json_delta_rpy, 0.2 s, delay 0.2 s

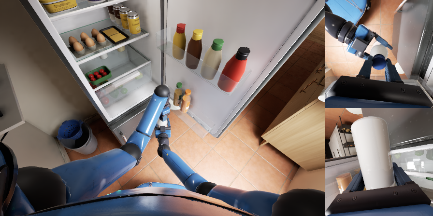R 561 41 -15, 97 12 -21, -12 99 -1, 72. L 543 38 73, 0 -1 -100, 84 54 -1, 37. Camera 103 5 801, 57 4 -82, 7 -100 0

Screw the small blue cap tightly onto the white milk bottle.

{"right": {"grip": 0.66}, "left": {"position": {"x": 0.5, "y": 0.0, "z": -0.2}, "rotation": {"roll": 0.3, "pitch": 0.3, "yaw": -22.6}, "grip": 0.32}}
